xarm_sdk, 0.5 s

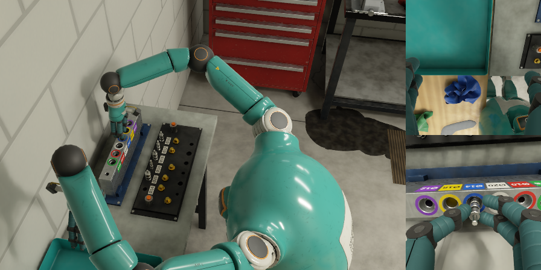R 592 -211 136, -1 -2 -100, -5 100 -2, 10, tips 0 -11 144, 12 19 146, -12 13 144. L 469 257 335, 0 0 -100, 0 -100 0, 126, tips 0 75 145, 12 -74 147, -12 -74 147. Base. Camera 42 757 1305, 17 -65 -74, -97 -24 -1
right.set_servo_cartesian([591.8, -210.9, 135.6, -179.1, -0.5, -177.0])
right.set_gripper_position(67)
right.move_thumb(0.0, -10.9, 144.5)
right.move_index(11.5, 18.9, 146.3)
right.move_middle(-11.5, 13.2, 144.4)
left.set_servo_cartesian([468.9, 256.9, 334.7, 179.9, -0.1, 0.0])
left.set_gripper_position(850)
left.move_thumb(0.0, 75.1, 145.4)
left.move_index(11.5, -74.1, 146.5)
left.move_middle(-11.5, -74.1, 146.5)
base.move(0.0, 0.0, 0.0)

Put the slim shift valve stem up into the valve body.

right.set_servo_cartesian([591.2, -211.3, 118.8, -179.1, -0.5, -176.9])
right.set_gripper_position(0)
right.move_thumb(0.0, -7.0, 142.8)
right.move_index(11.5, 18.8, 146.4)
right.move_middle(-11.5, 7.0, 142.3)
base.move(0.1, -0.1, 0.0)
